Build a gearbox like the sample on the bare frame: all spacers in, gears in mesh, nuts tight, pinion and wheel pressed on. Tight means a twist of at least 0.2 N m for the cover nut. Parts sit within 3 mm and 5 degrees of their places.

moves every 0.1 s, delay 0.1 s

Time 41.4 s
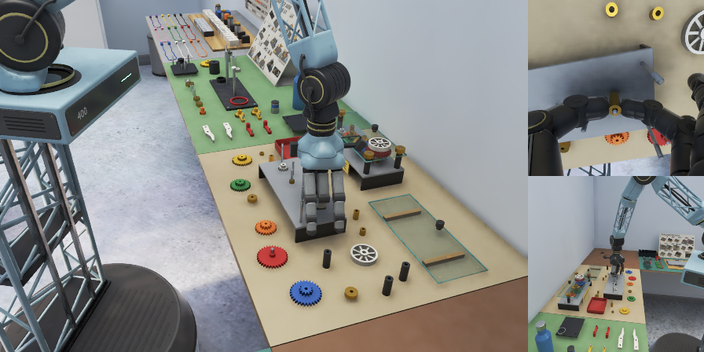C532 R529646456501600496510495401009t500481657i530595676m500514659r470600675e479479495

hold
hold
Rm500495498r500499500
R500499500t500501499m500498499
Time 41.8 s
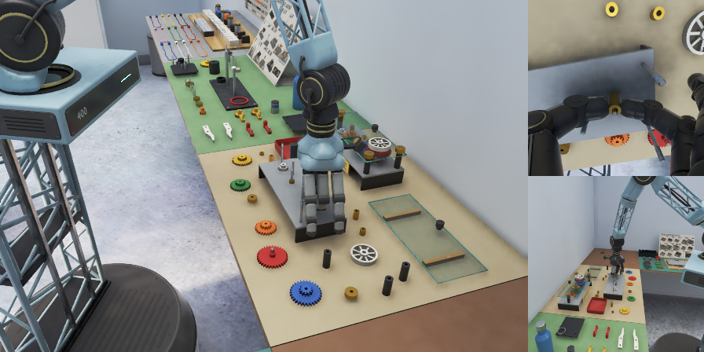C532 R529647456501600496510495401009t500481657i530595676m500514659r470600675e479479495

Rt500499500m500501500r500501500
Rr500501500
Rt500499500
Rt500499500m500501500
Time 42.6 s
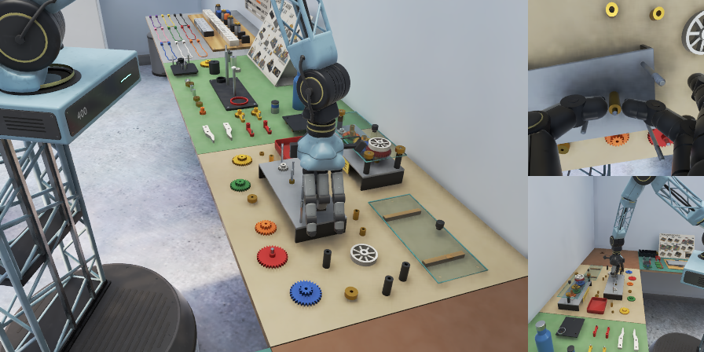C532 R529646456501600496510496401019t500476658i530595676m500518659r470600675e479479495

Rt500501500i500519489r500518488
R499493500i500522486r500518488
R499482499i500516489r500513490e490490507
R501471488500497500500t500498500i500510492m500503500r500507494
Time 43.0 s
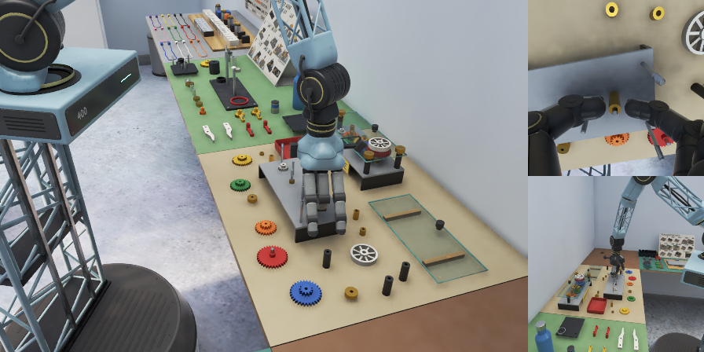C532 R529645456501600496510496401021t500477657i530617664m500520660r470619662e477477496

R503466469500492500500i500505496r500505496
R504474449500487500500i500504496
R505488436500484501500i500504496
R505509436499483501500i500502498
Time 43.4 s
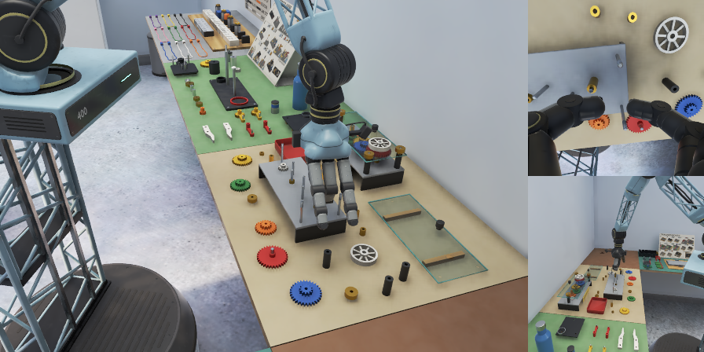C532 R530633442502600496522495403025t500475657i530623658m500523660r470624658e475471484

R505527441499484500500
R503536457500488500500
R501535476500493500500
R501525492
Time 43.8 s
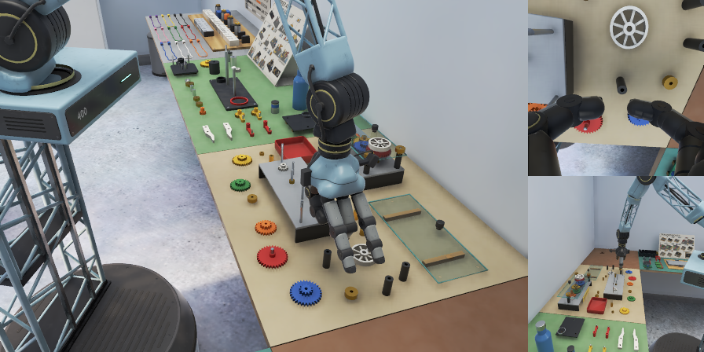C532 R532644421502600496542496409025t500475657i530625657m500523660r470625657e483480466

R500512500500499499500
hold
hold
hold
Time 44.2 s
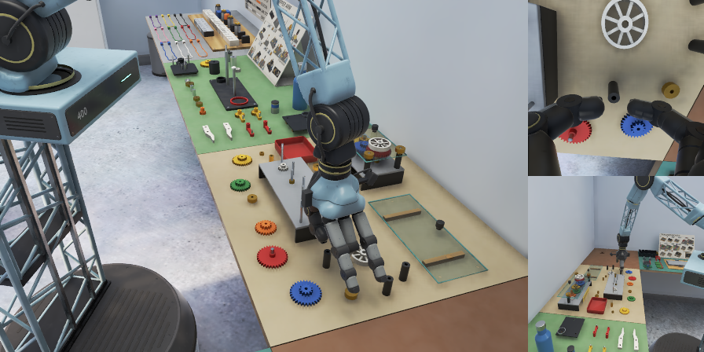C532 R532648420503600496543495410025t500475657i530625657m500523660r470625657e484482464

hold
hold
R499506500
R499513500499500500500
R499517500
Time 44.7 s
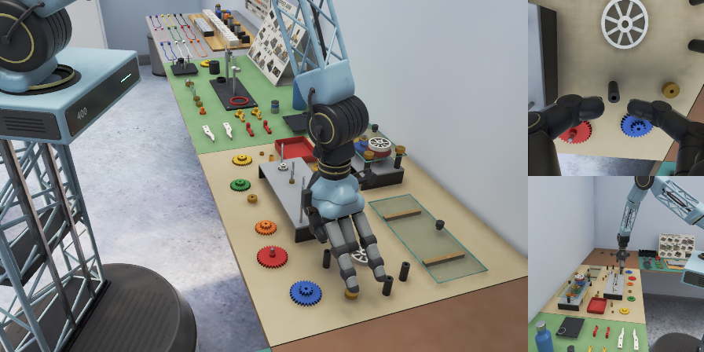C532 R532650420503600496543495410025t500475657i530625657m500523660r470625657e485483464

R500515500t500502501m500499501
R500510500t500505501m500496501
R500506499m500495500
R500503500t500504500m500495500
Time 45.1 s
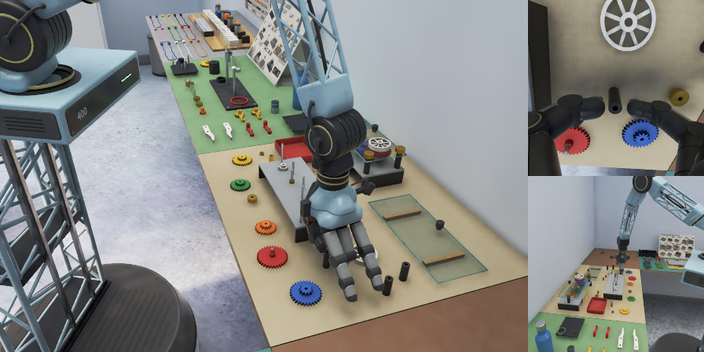C532 R532655420502600495543494410021t500477658i530625657m500521660r470625657e487486463

Rt500504500m500495500
Rm500495500
Rt500503500m500495500
Rt500500498i500499501m500498498r500499501
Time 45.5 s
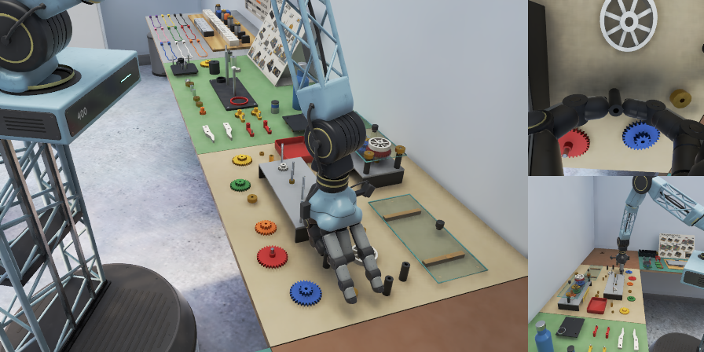C532 R532656420503600495543494410013t500480659i530625657m500516661r470625657e487487463

Rt500502497i500494505m500495496r500496504
Rt500503497i500493506m500493495r500493506
Ri500493506m500494497r500492507
Rt500504498i500492506m500493497r500490508
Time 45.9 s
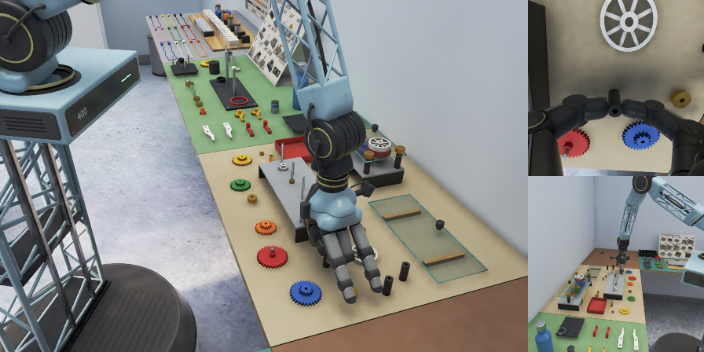C532 R532656420503600495543494410011t500480657i530619661m500515659r470619662e487487463

R500497500i500492506m500494498r500493505
R500491500i500492506r500494504
R499483501i500492505m500494498r500496503
R499476501i500492505m500493497r500495503
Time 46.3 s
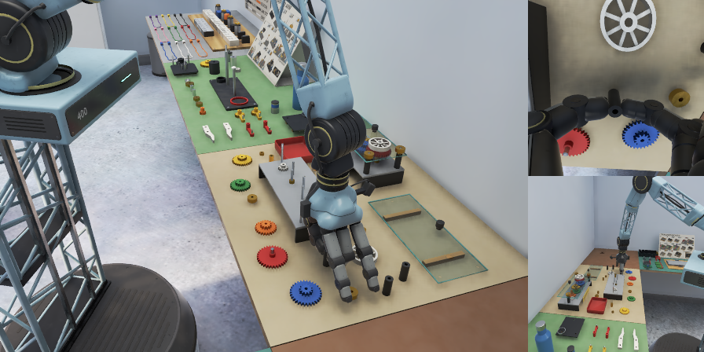C532 R532654420503600495543494410011t500481657i530611668m500515659r470610669e485484464

R497467504t500505498i500493504e486479515
R495460508i500493504r500498501
R492454516r500497501
R487451523501500501500
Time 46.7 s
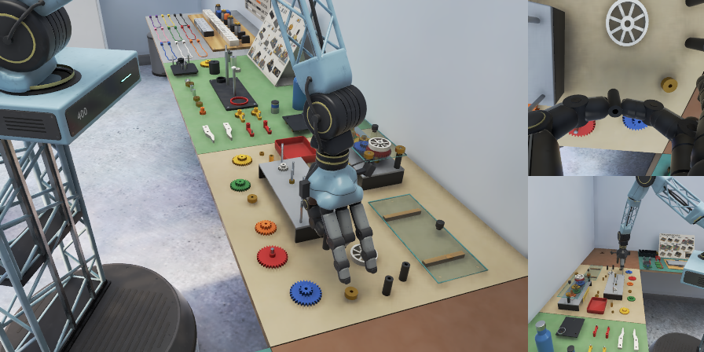C532 R530640422503600495543494410010t500481657i530602673m500515659r470606671e478473470

R482457533i500497501r500496502
R477470542r500494503
R478489541
R484504529i500497501r500495502
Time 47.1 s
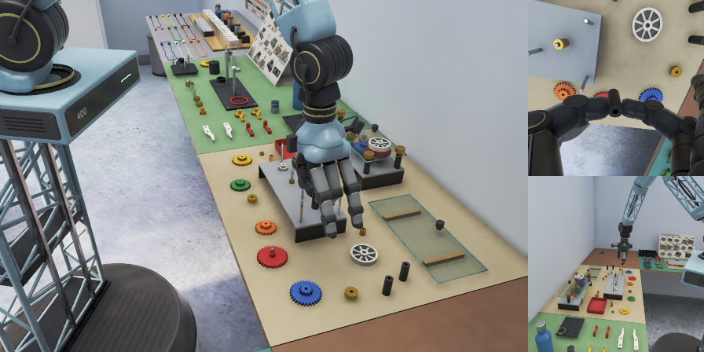C532 R522624436503600496543495410010t500481657i530598675m500515659r470600674e465461481

R491510515
R496507506r500497501
hold
R500500500
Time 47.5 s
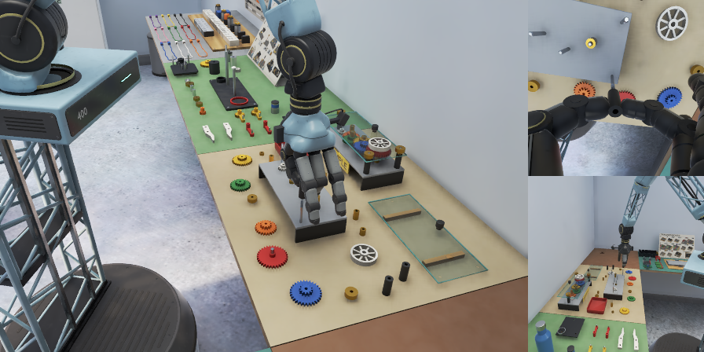C532 R519627442502600496543495410010t500481657i530595676m500515659r470595676e466461483

hold
hold
hold
R500504500499500500500
R500507500498500499500
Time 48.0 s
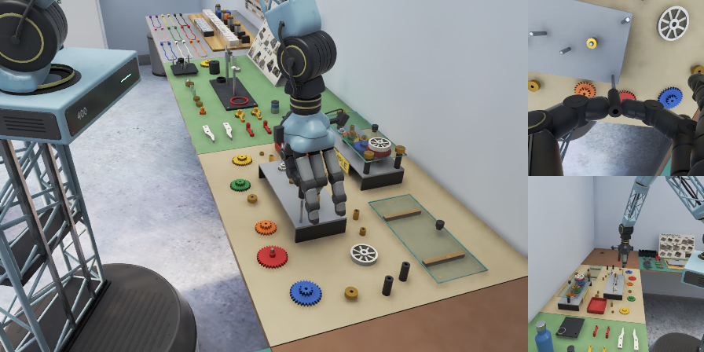C532 R519627442502600496543495410010t500481657i530595676m500515659r470595676e466462483

R500509501498500499500
R500507501
R500510500
R500514500
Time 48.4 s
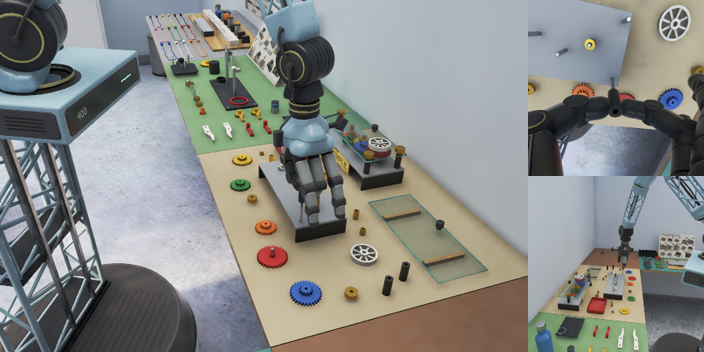C532 R519630442503600494543493410010t500481657i530595676m500515659r470595676e468464483

R500517500
R500516500
R500516500
R500516500
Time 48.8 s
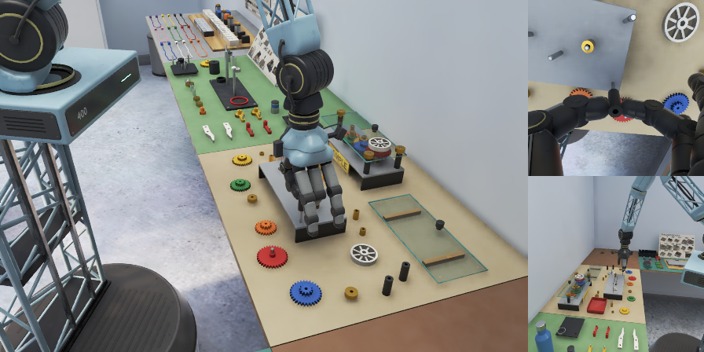C532 R519637442503600494543493410010t500481657i530595676m500515659r470595676e472468481

R500517500
R500515500
R500511500
R500506500
